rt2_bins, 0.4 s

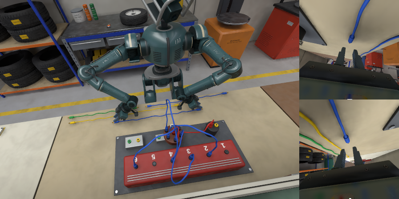R 338 -403 56, 1 -70 -71, 100 1 0, 23. L 336 192 57, 1 71 -70, -100 1 -1, 23. Base. Camera 870 -172 832, -65 2 -76, 13 99 -8

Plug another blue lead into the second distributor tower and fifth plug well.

0 128 128 100 126 128 126 201 129 127 99 126 128 127 201 128 128 128
